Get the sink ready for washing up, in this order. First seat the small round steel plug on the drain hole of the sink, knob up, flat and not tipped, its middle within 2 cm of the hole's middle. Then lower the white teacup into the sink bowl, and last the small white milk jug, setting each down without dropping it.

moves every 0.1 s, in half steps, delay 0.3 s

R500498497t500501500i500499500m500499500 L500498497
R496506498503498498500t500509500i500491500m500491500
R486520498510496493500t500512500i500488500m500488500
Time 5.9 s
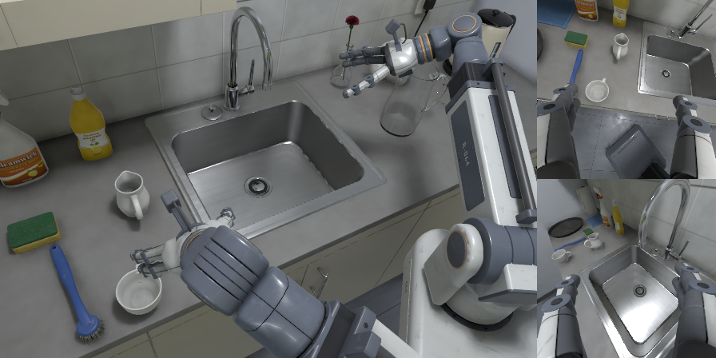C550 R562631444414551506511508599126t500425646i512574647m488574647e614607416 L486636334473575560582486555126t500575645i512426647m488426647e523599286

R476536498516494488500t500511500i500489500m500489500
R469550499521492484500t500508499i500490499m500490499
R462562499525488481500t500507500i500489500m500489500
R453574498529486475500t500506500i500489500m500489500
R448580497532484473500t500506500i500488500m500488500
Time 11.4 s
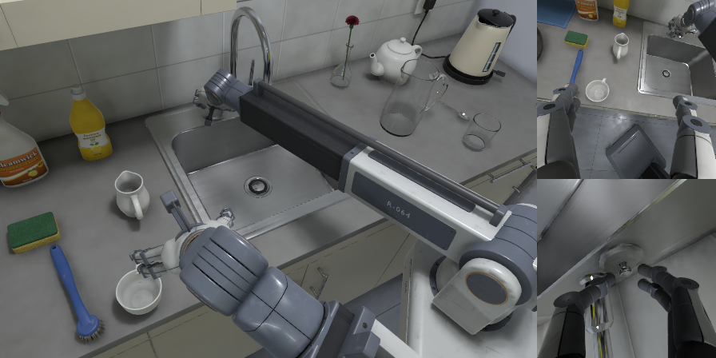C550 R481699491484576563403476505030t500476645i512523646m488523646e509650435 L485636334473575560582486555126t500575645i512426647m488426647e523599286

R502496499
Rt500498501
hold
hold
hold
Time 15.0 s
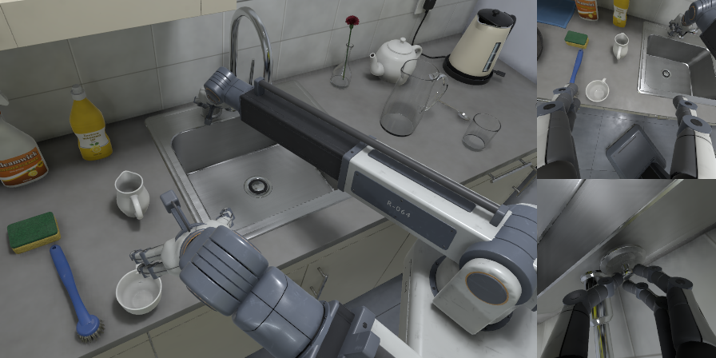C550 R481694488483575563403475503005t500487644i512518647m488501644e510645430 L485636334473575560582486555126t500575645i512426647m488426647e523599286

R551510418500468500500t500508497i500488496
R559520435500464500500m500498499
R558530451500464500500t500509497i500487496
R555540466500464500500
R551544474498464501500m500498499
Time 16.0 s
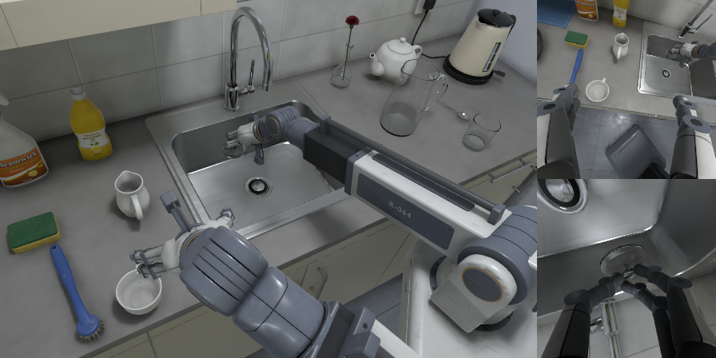C550 R502707458450575543418475448003t500488645i512518647m488498643e550656413 L485636334473575560582486555126t500575645i512426647m488426647e523599286

R544558499500462500500
R543566500500464500500
R538570501502470499500
R527566499502480499500
R516556498500488500500
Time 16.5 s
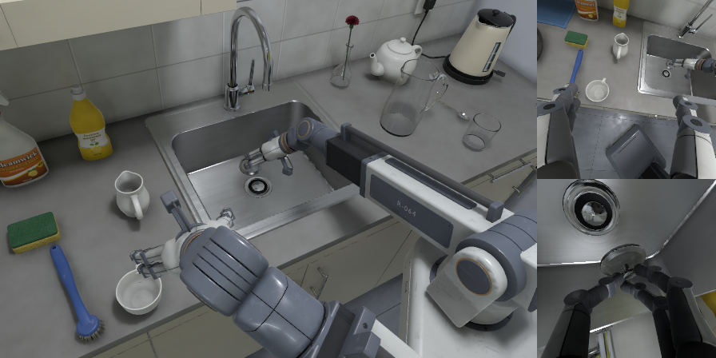C550 R515723457438575524440475424003t500488644i512518647m488498643e565670423 L485636334473575560582486555126t500575645i512426647m488426647e523599286

R508540497
R502524499
R502512499
R502504499
R502500499
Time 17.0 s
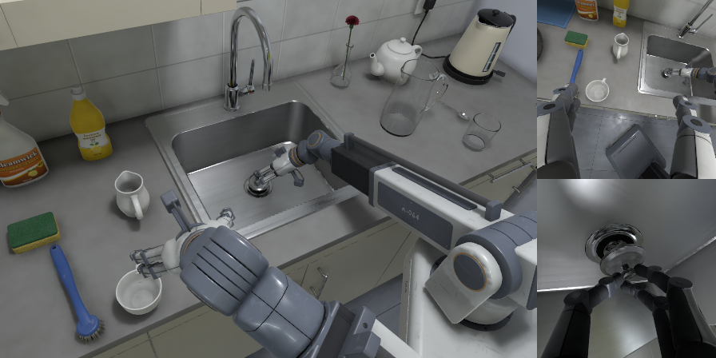C550 R520738457436575515451475416003t500488644i512518647m488498643e569682427 L486636334473575560582486555126t500575645i512426647m488426647e523599286

hold
hold
R500498500
R500500503
R501504504
R500504507t500508497i500485494
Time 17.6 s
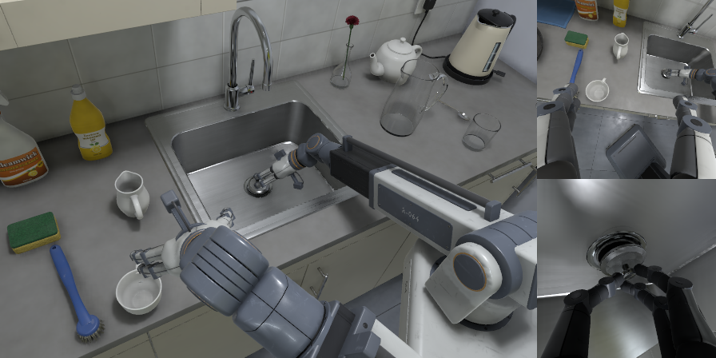C550 R520740457436575515451475417003t500488644i512518647m488498643e569683427 L486636334473575560582486555126t500575645i512426647m488426647e523599286

R501506504
R501508502
R502510499
R502510499
R502510499
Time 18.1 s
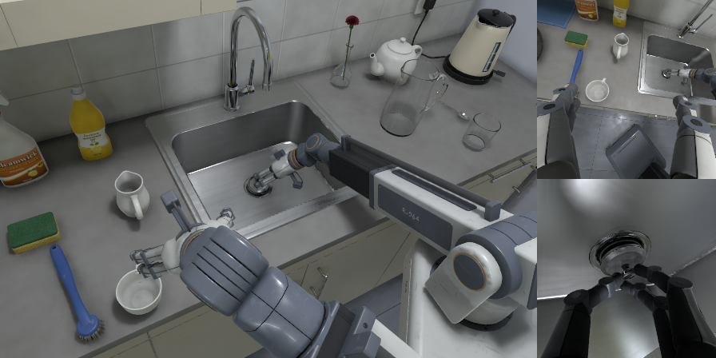C550 R520742459436575515451475417003t500488645i512517647m488498643e569685428 L485636334473575560582486555126t500575645i512426647m488426647e523599286

R502496499
hold
hold
hold
hold
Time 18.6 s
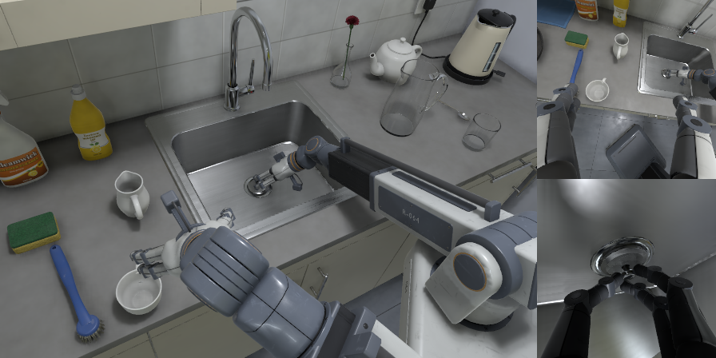C550 R520743459436575515451475417003t500487645i512517646m488498643e569686428 L485636334473575560582486555126t500575645i512426647m488426647e523599286

hold
R500496500500498500500 L493498485498496497500
Rt500507497i500489496 L485500471495490494500
Rt500502499i500496499m500499500 L479504453493484490500
R502494499t500499500i500501500m500501500 L477506440492478489500
R508480497t500498500i500502500m500503500 L473510425489474488500
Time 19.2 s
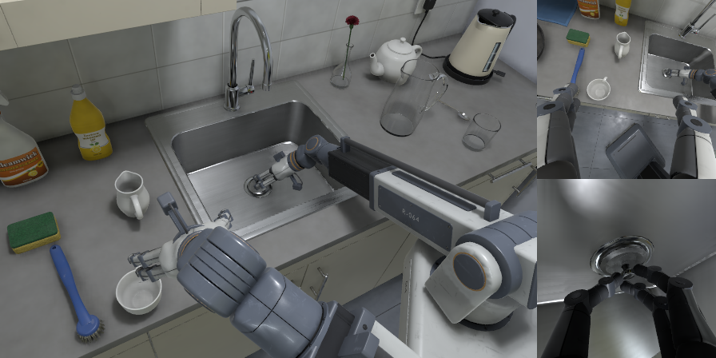C550 R520743459436575515451475416003t500487645i512517646m488498643e568686429 L484636331472577558580485558126t500575645i512426647m488426647e521598285

R512462493500502500500t500497500i500503500m500504500 L473512415487470490500
R510442480494512499500t500496500i500504500m500505501 L474514409486468491500
R503428468488524501500t500488500i500511500m500520502 L475516408484468489500
R489422453481536502500t500481500i500519500m500527503 L474516409484466489500
R477424440477548503500t500475500i500525500m500532503 L474516409484466492500
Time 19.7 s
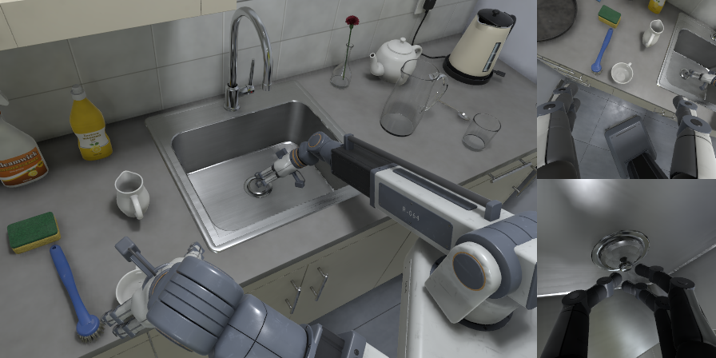C550 R521736457437576516448474419010t500484645i512521647m488501643e570680426 L476640311468585542561485578126t500575645i512426647m488426647e517597277

R469430433474554502500t500472500i500528500m500533502 L475516411482468493500
R465434431474554502500t500473500i500528500m500535501 L479514416482470493500
R465440431475554504500t500477500i500521499m500528500 L480512427485474494500
R464444429474554505500t500486500i500510499m500518499 L484508439489478496500
R461446426472554506500i500501499 L490506457492484496500
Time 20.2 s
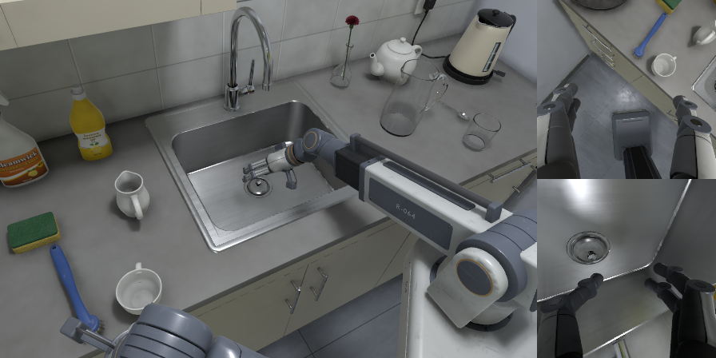C550 R515717441444579526421459455082t500450646i512554648m488544648e563661406 L469645287466592518534494594126t500575645i512426647m488426647e512597269

R461446426472556506500 L494504472493490498500
R460450425473556508500 L496500485
R459452423475556507500t500500499
R459454423473554508500
R459456423474554509500
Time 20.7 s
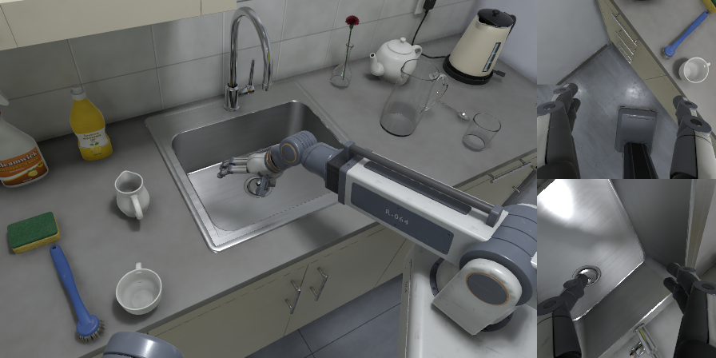C550 R505703422455583532414450509108t500437646i512562647m488561647e551647386 L466647276467594507521500598126t500575645i512426647m488426647e509598266

R461458422474556509500
R459458420474556509500
R459460420476554511500
R459462420476554511500
R458464419476556511500
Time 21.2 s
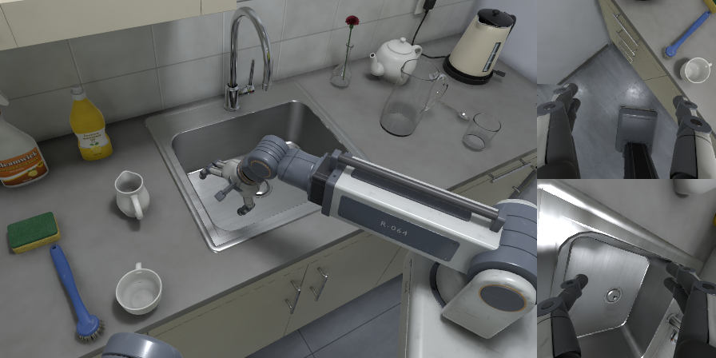C550 R493692400465588532436452561108t500437645i512562646m488561647e537636369 L466647276467594507522500598126t500575645i512426647m488426647e509598266

R458466419476556511500
R458466419478554511500
R458468421478554511500
R457472420478556511500
R457476420478556511500
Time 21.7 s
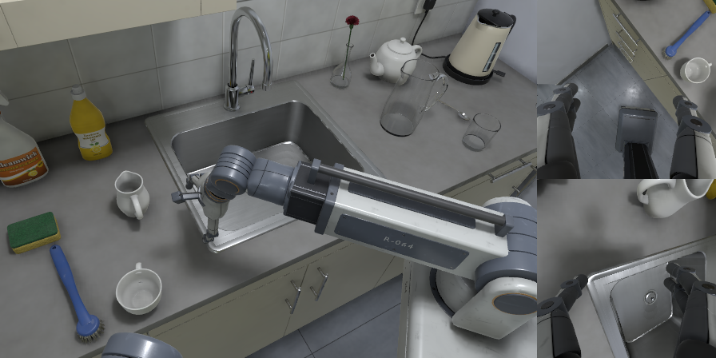C550 R482682378472591529481465592108t500437645i512562646m488561647e524628354 L466647276467594507522500598126t500575645i512426647m488426647e509598266

R457480420478556511500
R456484423478556511500
R456488423481556512500
R456494426483554511500
R463504435484546509500
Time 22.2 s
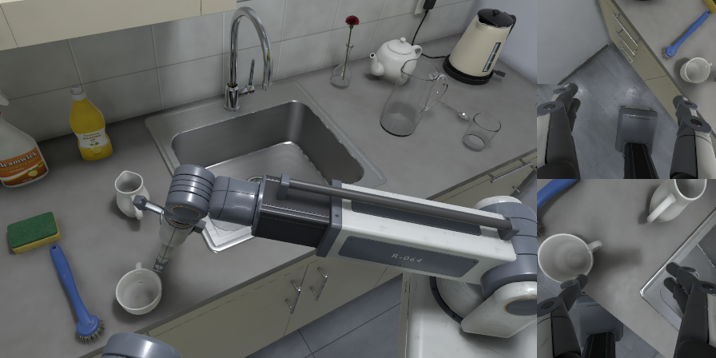C550 R469677356476594525534484593108t500437645i512562646m488561647e509622340 L466647276467594507522500598126t500575645i512426647m488426647e509598266

R471512449486536508500
R483516468492524506500
R491516484495514504500
R498512494
R500506497
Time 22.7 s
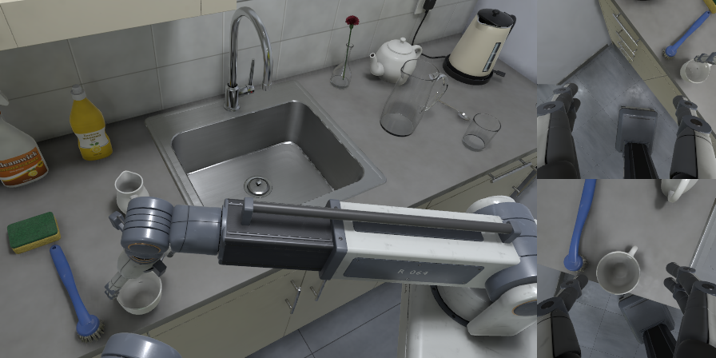C550 R460679341478595522567499574108t500437645i512562646m488561647e499623328 L466647276467594507522500598126t500575645i512426647m488426647e509598266

hold
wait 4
L503496500
R502498503
hold
hold
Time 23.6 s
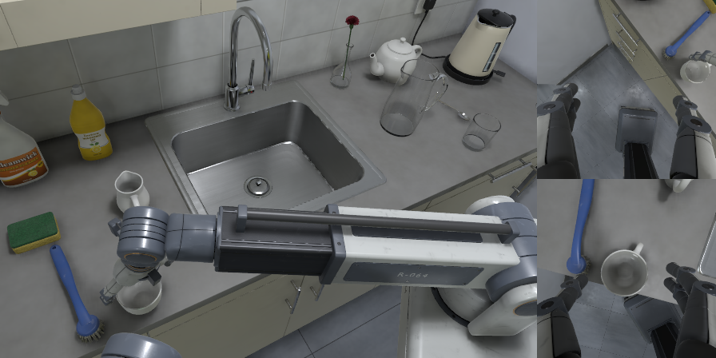C550 R459681340478595521569500572108t500437645i512562646m488561647e498624328 L466647276467594507522500598126t500575645i512426647m488426647e509598266

hold
R499502496500496500500t500503501i500498500m500498500
R496506495500490500500t500508502i500494501m500495501
R496518495500488500500t500503501i500498501m500498501
R498530497500488500500t500507501i500495501m500495501
R502542499t500498500i500499500m500500499 L503498500
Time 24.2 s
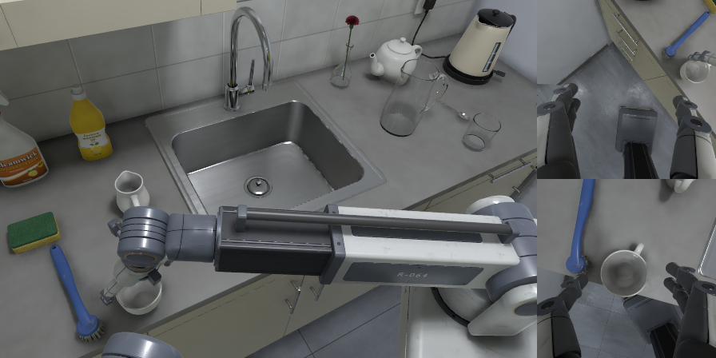C550 R459682340477595520566500575104t500439646i512560647m488560647e498625328 L466647276467594508522500598126t500575645i512426647m488426647e509598266

R503544500t500503500i500496500m500497500
R503536500t500500499i500502499m500502499
R500524500t500505500i500497500m500496500
R503512500t500500499i500499499m500498499
R503502500t500504500i500496500m500496500
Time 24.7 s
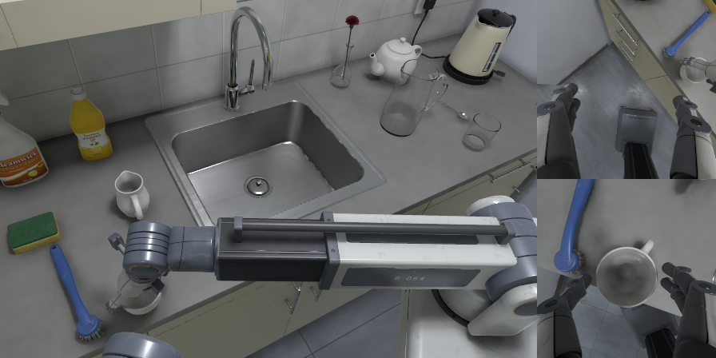C550 R458692339476595519562500578096t500444646i512556647m488557647e498634328 L466647276467594508522500598126t500575645i512426647m488426647e509598266

Rt500498500i500501500m500500499
Rt500502500i500496500m500496500
Rt500502500i500495500m500495500
Rt500504500i500496500m500494501
Ri500495500m500494501
Rt500503500i500495500m500495500
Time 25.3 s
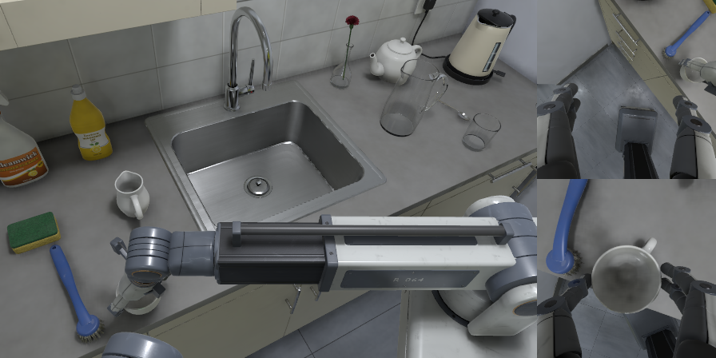C550 R458694339476595519562500578088t500446646i512552647m488552646e498635328 L466647276467594508522500598126t500575645i512426647m488426647e509598266

Rm500496500
Rt500503500i500495500m500496500
Rt500498500i500495500m500501500
Rt500503500i500497500m500497500
Rt500511500i500493500m500492500
Rt500519499i500489499m500487499
Ri500488499m500487499
